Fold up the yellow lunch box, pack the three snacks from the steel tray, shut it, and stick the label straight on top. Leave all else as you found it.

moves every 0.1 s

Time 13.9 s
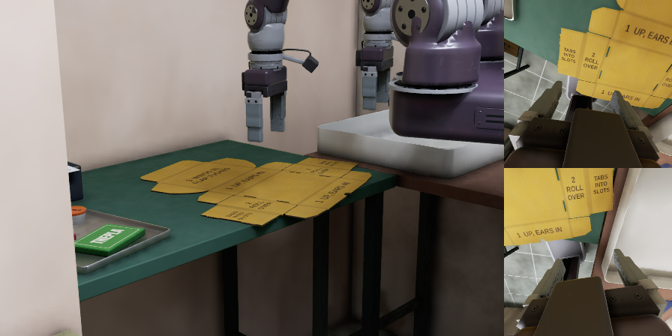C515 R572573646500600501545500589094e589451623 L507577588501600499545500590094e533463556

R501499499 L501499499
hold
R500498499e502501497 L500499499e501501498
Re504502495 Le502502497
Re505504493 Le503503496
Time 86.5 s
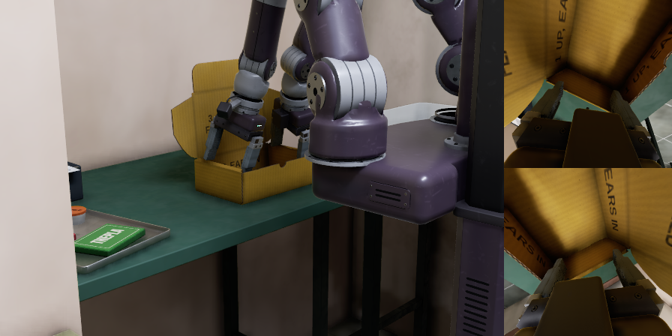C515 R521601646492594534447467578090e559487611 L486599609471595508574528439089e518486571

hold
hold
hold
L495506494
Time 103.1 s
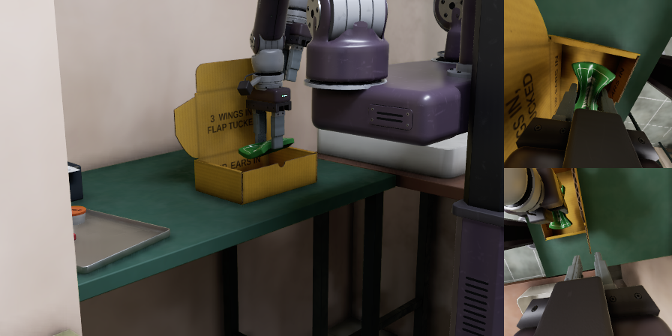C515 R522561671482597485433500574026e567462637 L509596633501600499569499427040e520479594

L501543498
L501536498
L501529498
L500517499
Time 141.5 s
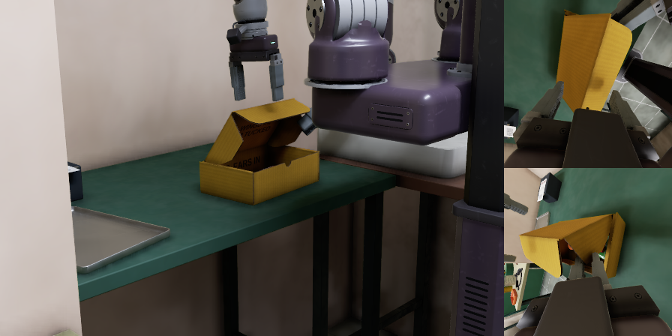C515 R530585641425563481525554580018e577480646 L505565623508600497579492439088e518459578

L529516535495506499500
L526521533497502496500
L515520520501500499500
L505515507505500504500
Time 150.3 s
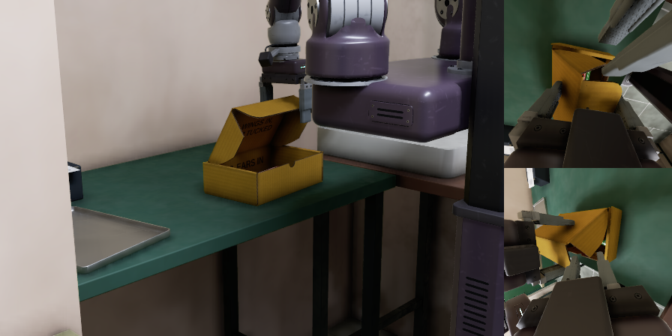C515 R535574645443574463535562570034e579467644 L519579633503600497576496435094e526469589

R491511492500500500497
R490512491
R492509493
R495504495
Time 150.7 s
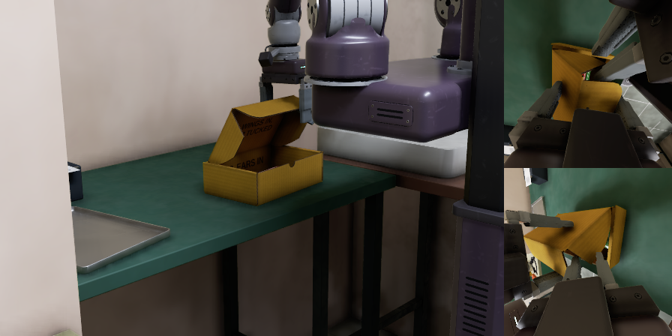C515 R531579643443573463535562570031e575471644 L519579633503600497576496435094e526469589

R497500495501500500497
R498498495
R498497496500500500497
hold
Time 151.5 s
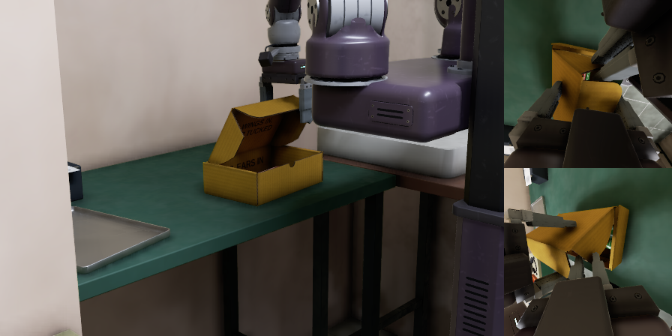C515 R530579641443574463535562570019e574470643 L519578633503600497576496435094e526469589

R500500499500500500497
hold
R500499499500500500497
hold
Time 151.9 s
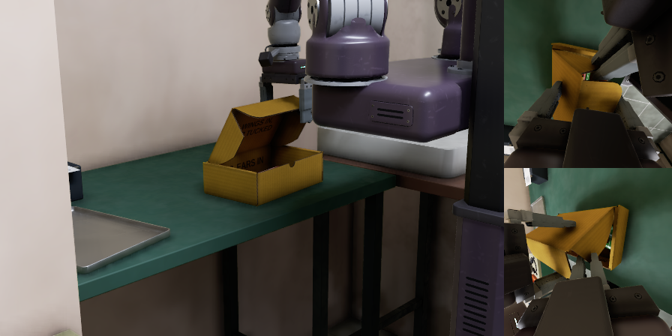C515 R530579641443574464535562570014e574470643 L519579633503600497576496435094e526469589

R500499498500500500497
hold
hold
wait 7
L501501498
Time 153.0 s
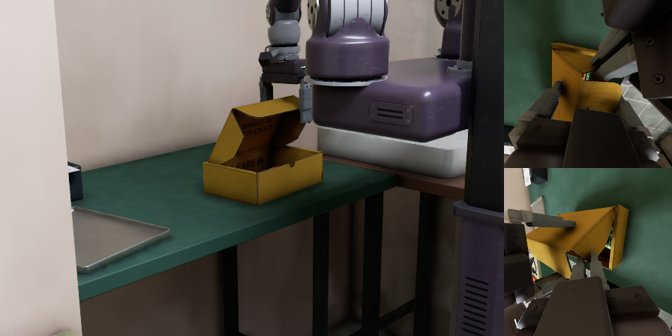C515 R530579641443574464536561571013e574470642 L519579633503600497576496435094e526469589

L500498498
R500500499 L501494498
R500500499 L501491497
L501491498
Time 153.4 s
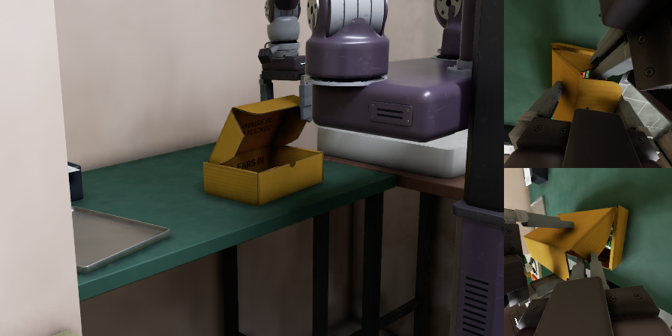C515 R530578641443574464535562571013e574470642 L519577633504600496576495435094e526468588

hold
hold
hold
hold
L501498498
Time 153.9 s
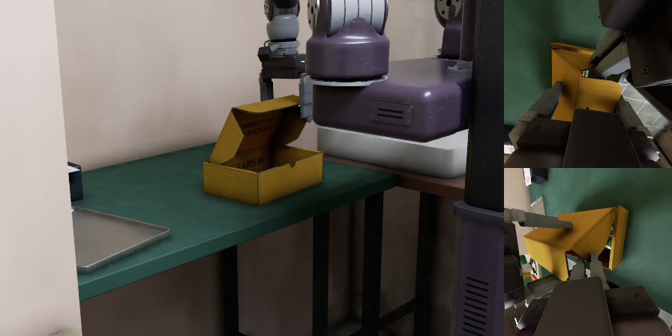C515 R530578641443574464535561571013e574470642 L519576632505600496576494435094e526468588

L503495497
L505490495
L506486493
R500501499500500501500 L507482492
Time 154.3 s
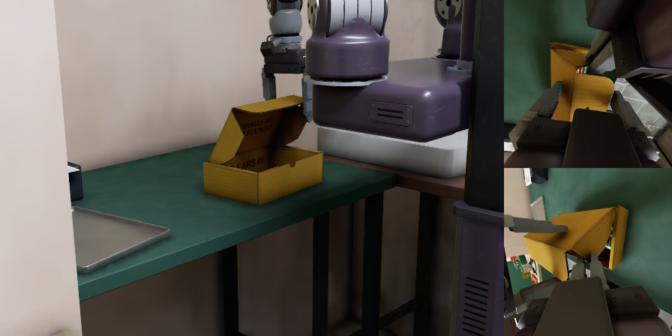C515 R530579641443574464535561571013e574470642 L521572631505600496576494435094e527464586

R501502498501500502500 L508482492
R501504498502500503500 L506488494
R502504497503500503500 L503495497
R502505498503500503500 L500498499
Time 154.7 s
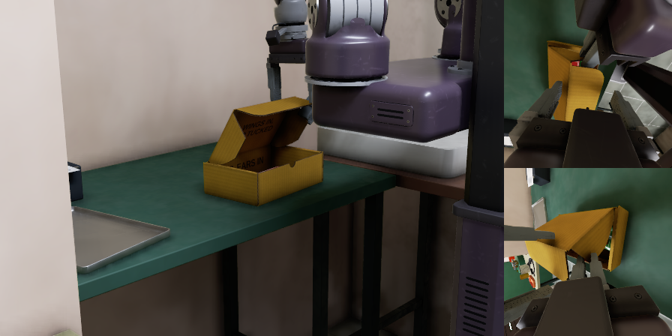C515 R531580640440573466533560573013e575471643 L524567629505600496576494435094e529460582

R502504497502500503500
R501503498
hold
hold
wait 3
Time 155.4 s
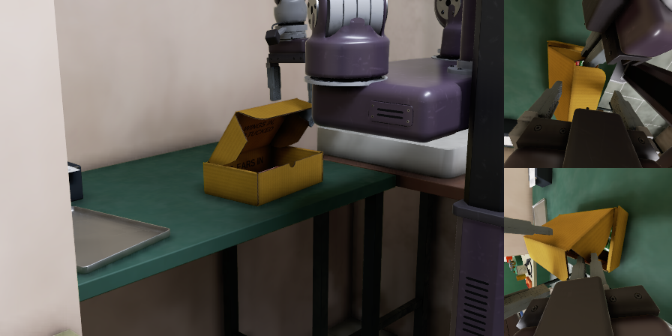C515 R531581640438572468531560574013e576472643 L523567629505600496576494435094e529460582

hold
L501499499
hold
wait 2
R501503498502500502500 L494503503500500500497
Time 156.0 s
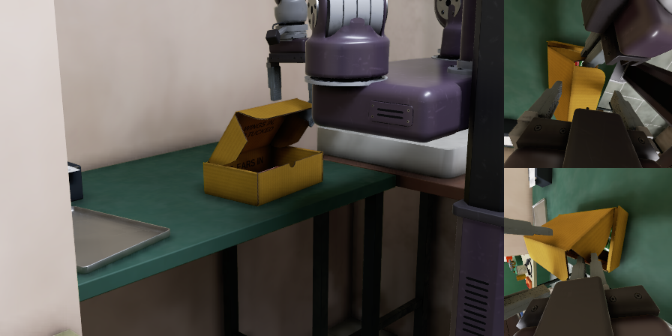C515 R531581640438572468530559575013e576472643 L523567629505600496576494435094e529460582

R503506497504500504500 L489506506
R503508496504500505500 L493508501500500500497
R504509496505500506500 L500508494
R504510496505500506500 L503510491500500501497
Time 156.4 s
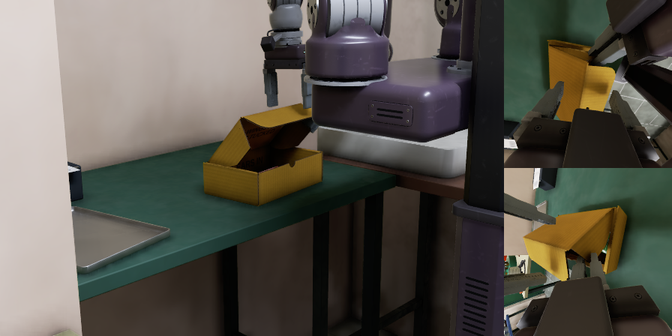C515 R533584639431568474525556579013e577476643 L521571629505600495576493435084e527463584

R504510496505500506500 L502511492
R503508497505500505500 L502512494500500500497
R502505498503500503500 L503512496
R501503498501500501500 L503507497501500500497
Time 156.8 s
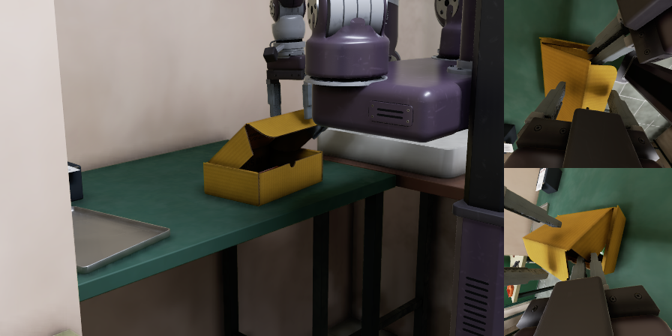C515 R533587638427565478521552583012e579481644 L522576627504600495576494435078e528465586

R501501498
L500499498500500500497
hold
L500499499500500500497
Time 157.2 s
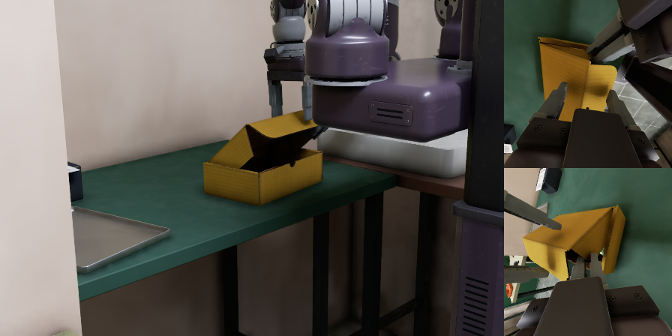C515 R534588638427565479521552583012e579481644 L522576627504600496576494435072e528465586

hold
L501499499500500500497
hold
L500500499
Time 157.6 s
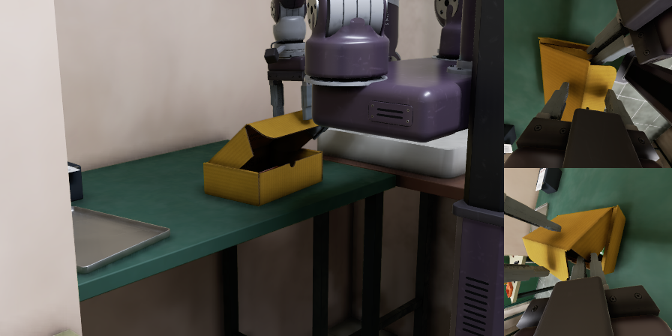C515 R534588638427565479521552583012e579481644 L523576627504600495576494435069e528465586

L499504500501499500500
L498508501
L497508501501499501500
L497506501502499502500
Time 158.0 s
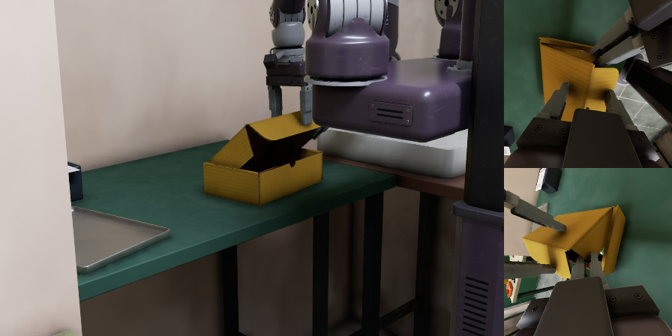C515 R534588638427565479522552583012e579481644 L522580628504600497577495436070e527467587

L498505501502500502500
L498504501
hold
hold
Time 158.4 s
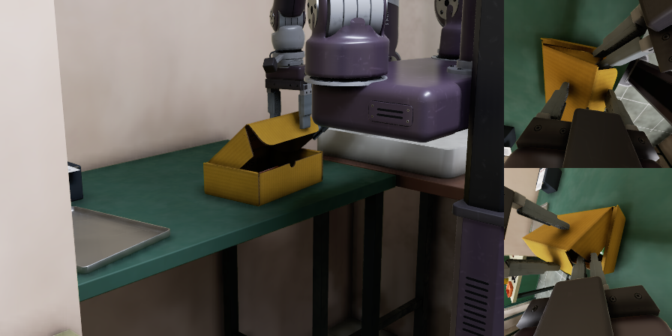C515 R534588638427565479522552583012e579481644 L521581629502600498577497436070e527468588

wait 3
R501501500500500500509
R502501501
R504499502
R507494503500499500505
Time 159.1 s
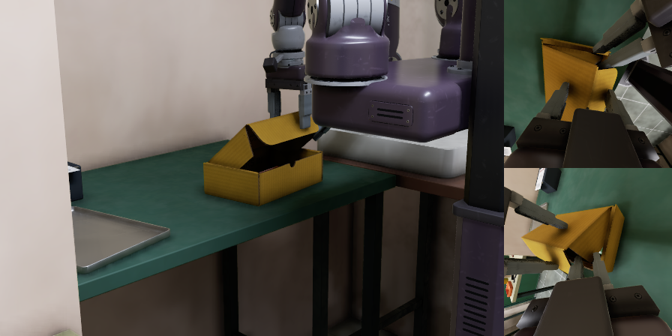C515 R535588639427565478522552583021e580481645 L521581629502600498577497436069e527468588

R514485511503495499500
R519479521507490498513
R511484531514481498500
R497493540520473497513
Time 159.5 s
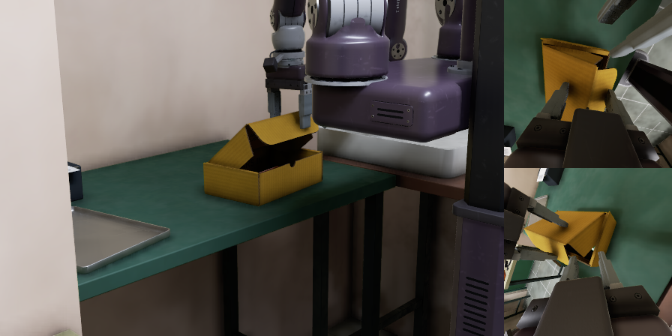C515 R541581647432568475509542590039e586474646 L521581629502600498577497436070e527468588

R486499543523470496500
R479501541523471496513
R470503534522473496500
R460505527520474497513
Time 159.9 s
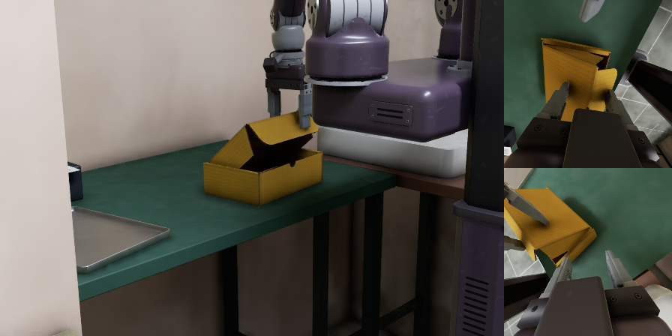C515 R532582666448581473469512594065e578476648 L521581629502600498577497436069e527468588

R455507522519476497500
R453507520519477497512
R453509518518478498500
R453512514517479498504
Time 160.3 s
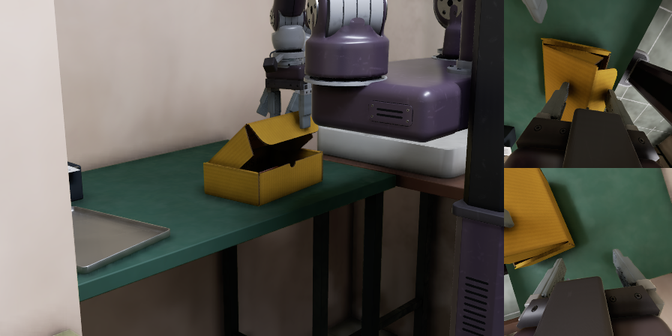C515 R513586676461590480438491578090e564484648 L521581629502600498577497436069e527468588

R455520503513484499500
R459527491508491500500
R465533481504496500500
R469533474
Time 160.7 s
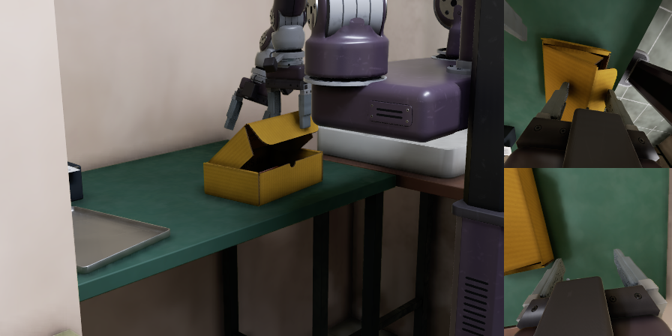C515 R495597675466593485425483564094e552498645 L521581629502600498577497436069e527468588

R474526464
R480517458
R493508468
R502502484
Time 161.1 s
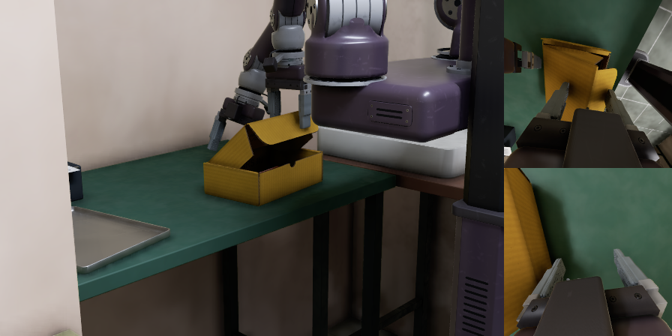C515 R487605661466593486426482564094e545502638 L521581629502600498577497436069e527468588

R505500495
R503499498
hold
hold
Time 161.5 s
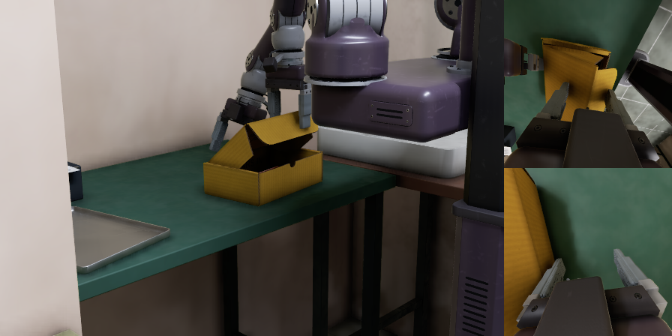C515 R488605659466593486426482565094e545501637 L521581629502600498577497436069e527468588

hold
R501499498 L499505500502500503500
R502499498 L497510501504500505500
R502500498 L497514501505500506500
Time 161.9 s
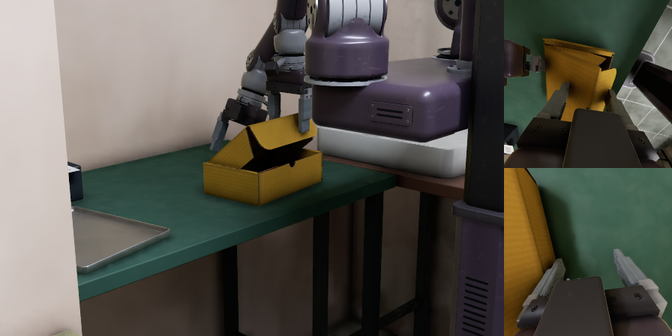C515 R488605659465593486426482565094e545501637 L520584629497600502577503436069e528468588

L497516501505500506500
L497515501505500506500
L497514502505500505500
L498513501504500504500
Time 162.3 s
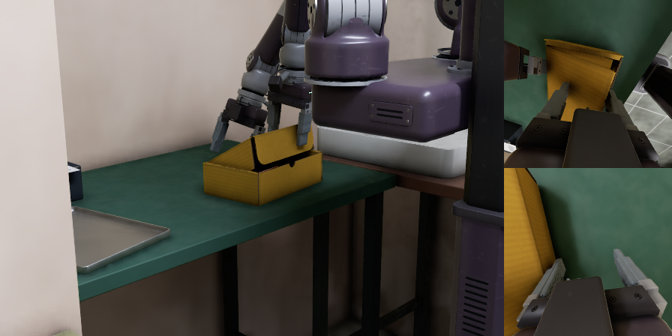C515 R488606659466593486426482565094e545501637 L519590630489599509576514436070e530472590

L498512502503500503508
L498512501503500503500
L499511500503500503509
L500506500
